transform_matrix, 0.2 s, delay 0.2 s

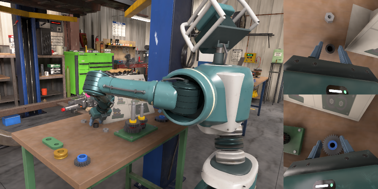R 438 -273 932, 55 20 -81, 35 -94 1, 58. L 641 97 887, 57 -10 -82, -18 -98 0, 50. Base. Camera -213 778 1305, 60 -77 -22, -78 -62 4
right matrix: 0.761 0.346 0.549 0.438 0.284 -0.938 0.198 -0.273 0.583 0.005 -0.812 0.932; gripper: 0.058
left matrix: 0.803 -0.175 0.570 0.641 -0.142 -0.985 -0.102 0.097 0.579 0.000 -0.815 0.887; gripper: 0.050
base: 0.000 0.000 0.000

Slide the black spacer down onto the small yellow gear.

left matrix: 0.803 -0.175 0.570 0.641 -0.142 -0.985 -0.102 0.097 0.579 0.001 -0.815 0.884; gripper: 0.020
